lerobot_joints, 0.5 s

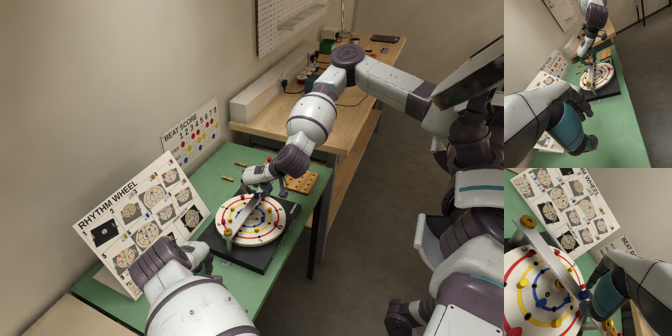R joints 126 31 -115 122 40 -84 85, 677 -53 139, 16 -33 -93, 98 17 10, 16, tips 22 33 153, 23 84 155, 9 55 91. L joints 132 82 -109 111 117 -58 -46, 605 389 214, 1 0 -100, -40 92 -1, 40, tips 22 -28 153, 34 -88 155, 9 -89 154. Torso joints 446. Base. Camera 246 748 923, 39 -70 -60, -89 -46 -4
{"right_j1.pos": 126.1, "right_j2.pos": 31.1, "right_j3.pos": -115.0, "right_j4.pos": 121.8, "right_j5.pos": 40.4, "right_j6.pos": -84.0, "right_j7.pos": 85.1, "right_grip.pos": 14, "right_thumb_x.pos": 21.7, "right_thumb_y.pos": 32.6, "right_thumb_z.pos": 153.0, "right_index_x.pos": 22.8, "right_index_y.pos": 83.6, "right_index_z.pos": 154.9, "right_middle_x.pos": 8.7, "right_middle_y.pos": 55.0, "right_middle_z.pos": 91.4, "left_j1.pos": 132.0, "left_j2.pos": 81.9, "left_j3.pos": -108.5, "left_j4.pos": 110.5, "left_j5.pos": 116.8, "left_j6.pos": -57.9, "left_j7.pos": -46.5, "left_grip.pos": 34, "left_thumb_x.pos": 21.7, "left_thumb_y.pos": -27.5, "left_thumb_z.pos": 153.1, "left_index_x.pos": 33.9, "left_index_y.pos": -87.9, "left_index_z.pos": 154.8, "left_middle_x.pos": 9.4, "left_middle_y.pos": -88.8, "left_middle_z.pos": 154.1, "t1.pos": 446.1, "forward.pos": 0.0, "left.pos": 0.0, "turn_left.pos": 0.0}

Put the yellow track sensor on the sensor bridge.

{"right_j1.pos": 129.4, "right_j2.pos": 37.4, "right_j3.pos": -115.5, "right_j4.pos": 122.2, "right_j5.pos": 41.5, "right_j6.pos": -80.0, "right_j7.pos": 79.9, "right_grip.pos": 13, "right_thumb_x.pos": 21.6, "right_thumb_y.pos": 32.7, "right_thumb_z.pos": 153.0, "right_index_x.pos": 23.1, "right_index_y.pos": 83.8, "right_index_z.pos": 154.1, "right_middle_x.pos": 8.7, "right_middle_y.pos": 54.1, "right_middle_z.pos": 92.8, "left_j1.pos": 132.2, "left_j2.pos": 81.9, "left_j3.pos": -108.4, "left_j4.pos": 110.5, "left_j5.pos": 116.7, "left_j6.pos": -58.0, "left_j7.pos": -46.3, "left_grip.pos": 34, "left_thumb_x.pos": 21.8, "left_thumb_y.pos": -27.4, "left_thumb_z.pos": 153.2, "left_index_x.pos": 33.9, "left_index_y.pos": -88.6, "left_index_z.pos": 154.7, "left_middle_x.pos": 9.2, "left_middle_y.pos": -89.0, "left_middle_z.pos": 154.5, "t1.pos": 444.8, "forward.pos": 0.0, "left.pos": 0.0, "turn_left.pos": 0.0}
